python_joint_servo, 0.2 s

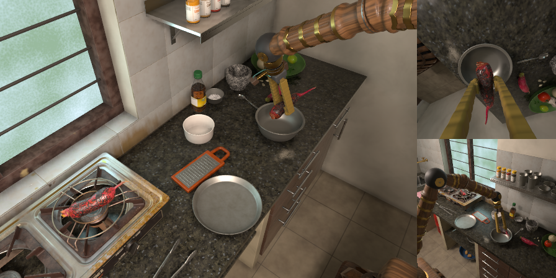R joints 15 26 100 -27 59 -69, 772 -327 140, -14 -36 -92, 93 -36 0, 46. Camera 394 653 947, 44 -56 -71, -79 -62 0
arm.servo_j([0.259, 0.459, 1.749, -0.469, 1.033, -1.201])
arm.gripper.move(0.046)

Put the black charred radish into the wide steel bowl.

arm.servo_j([0.259, 0.470, 1.761, -0.476, 1.011, -1.188])
arm.gripper.move(0.036)
